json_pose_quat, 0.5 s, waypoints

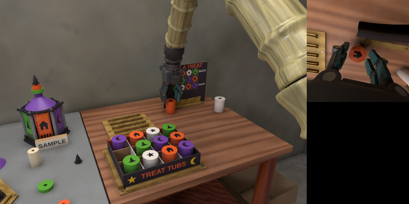R 510 -864 879, 7 -11 -99, -84 -54 0, 57. Base. Camera 288 124 1302, 27 -87 -40, -96 -29 -1
{"arm": {"position": [0.510, -0.864, 0.879], "rotation": [0.032, 0.877, -0.477, 0.057], "gripper": 0.057}, "base": [0.000, 0.000, 0.000]}

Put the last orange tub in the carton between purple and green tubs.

{"arm": {"position": [0.510, -0.864, 0.872], "rotation": [0.033, 0.876, -0.477, 0.058]}}
